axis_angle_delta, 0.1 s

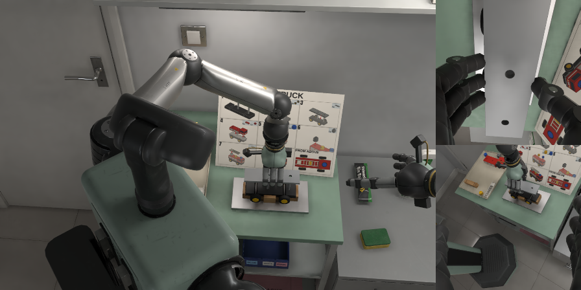R 549 -109 511, -9 78 -61, 97 -8 -24, 126, tips 0 -75 145, 23 74 147, 0 74 147, -23 74 147. L 542 241 126, 0 -1 -100, 62 79 -1, 47, tips 0 33 145, 23 -31 146, 0 -31 146, -23 -31 146. Base. Camera -109 -486 1443, 34 54 -77, 83 -56 -3

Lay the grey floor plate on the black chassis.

right position: 0.0 0.0 0.0; rotation: -0.09 -1.00 0.04 0.1
left position: 0.0 0.0 -0.6; rotation: 0.01 0.87 -0.50 0.5; gripper: 3.2; thumb: 0.0 -1.5 -0.3; index: 0.0 0.9 -0.2; middle: 0.0 0.9 -0.2; ring: 0.0 0.9 -0.2
base: 0.0 0.0 0.0
